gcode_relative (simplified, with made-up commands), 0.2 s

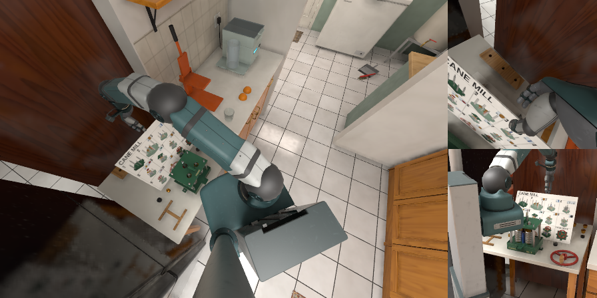R 551 398 283, -37 -34 -86, 65 58 -50, 36, tips 15 21 124, 24 72 125, 7 72 125. Base. Camera -2 152 929, 41 -15 -90, -35 -94 0

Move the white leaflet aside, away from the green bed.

G91 G1 X-6.0 Y-5.7 Z-13.8 A0.0 B0.0 C0.0 S35.7
